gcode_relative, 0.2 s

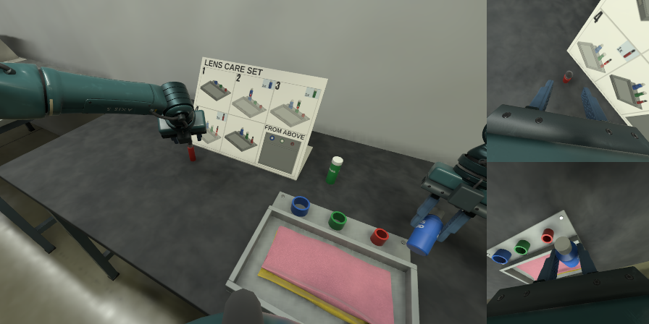R 365 -368 107, -18 24 -95, -67 -74 -6, 34. L 655 161 121, 56 12 -82, 21 -98 0, 54. Base. Head 0 41. Camera 114 0 498, 75 0 -66, 0 -100 0

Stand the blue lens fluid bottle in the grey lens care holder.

T1 G91 G1 X13.6 Y25.5 Z6.0 A-4.7 B-6.1 C1.6 S0.1
